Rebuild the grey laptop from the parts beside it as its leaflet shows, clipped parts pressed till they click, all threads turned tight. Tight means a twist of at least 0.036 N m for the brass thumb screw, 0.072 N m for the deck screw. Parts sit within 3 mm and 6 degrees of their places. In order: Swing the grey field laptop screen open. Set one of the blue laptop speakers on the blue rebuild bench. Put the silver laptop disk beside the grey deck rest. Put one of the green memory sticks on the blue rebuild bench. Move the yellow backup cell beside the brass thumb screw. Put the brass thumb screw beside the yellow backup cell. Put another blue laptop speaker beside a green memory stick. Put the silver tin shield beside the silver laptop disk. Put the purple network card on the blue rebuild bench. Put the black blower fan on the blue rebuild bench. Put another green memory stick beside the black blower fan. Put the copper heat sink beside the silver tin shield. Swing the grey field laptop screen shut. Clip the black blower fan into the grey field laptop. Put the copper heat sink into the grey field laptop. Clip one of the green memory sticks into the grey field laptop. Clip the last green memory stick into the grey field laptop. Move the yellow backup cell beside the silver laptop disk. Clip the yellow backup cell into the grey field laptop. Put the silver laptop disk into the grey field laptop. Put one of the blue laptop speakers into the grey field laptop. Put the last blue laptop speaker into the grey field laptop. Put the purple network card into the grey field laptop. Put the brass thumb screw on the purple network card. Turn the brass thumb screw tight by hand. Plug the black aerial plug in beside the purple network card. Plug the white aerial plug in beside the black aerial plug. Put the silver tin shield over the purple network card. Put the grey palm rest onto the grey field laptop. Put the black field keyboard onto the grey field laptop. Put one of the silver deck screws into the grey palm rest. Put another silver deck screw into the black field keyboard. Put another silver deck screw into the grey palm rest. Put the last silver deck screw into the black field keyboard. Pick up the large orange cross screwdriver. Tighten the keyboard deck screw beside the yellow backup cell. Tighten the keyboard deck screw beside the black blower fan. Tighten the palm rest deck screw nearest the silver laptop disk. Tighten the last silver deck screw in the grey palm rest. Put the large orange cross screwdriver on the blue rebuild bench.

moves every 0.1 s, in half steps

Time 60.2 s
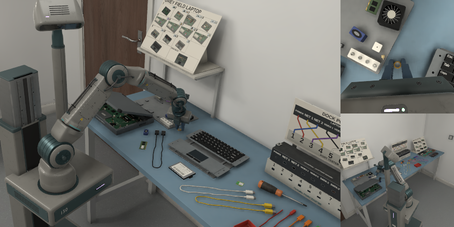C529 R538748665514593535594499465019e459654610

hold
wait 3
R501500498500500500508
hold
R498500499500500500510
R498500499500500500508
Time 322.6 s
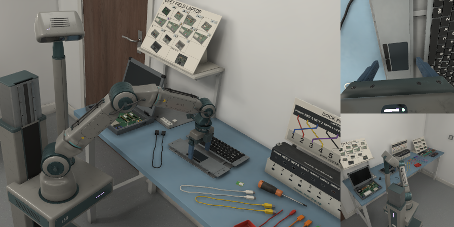C529 R556741602500600499574500567096e472664580

R497520510
R498520508500498500500
R499518506500498500500
R499512502
hold
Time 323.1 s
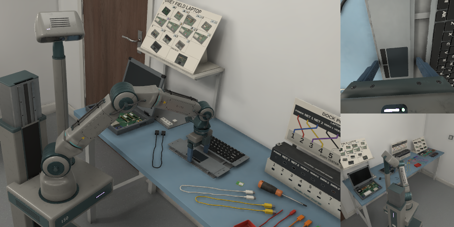C529 R555746604500600500573500569096e473665581

R501502498500500500478
R500500500
hold
hold
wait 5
R500492500
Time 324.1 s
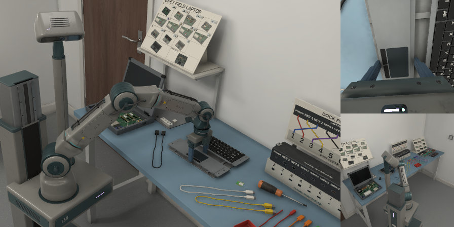C529 R555746604500600500573500569084e473665581

R498484499
R497464501
R490446506
R466444520
R440454537
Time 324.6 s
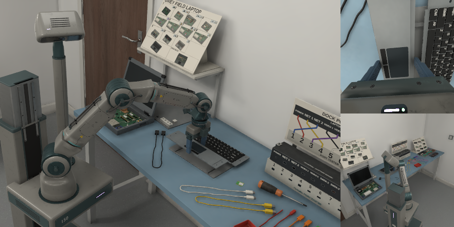C529 R550736606501600500573500569084e469661581

R414472555
R395490567499502502500
R385498570
R385498570
R385498570
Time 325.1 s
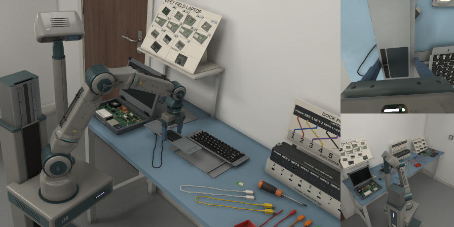C529 R522733625501600500573500568084e450649584

R385498573500502500500
R384498572
R385498570
R386498571501502503500
R386498571
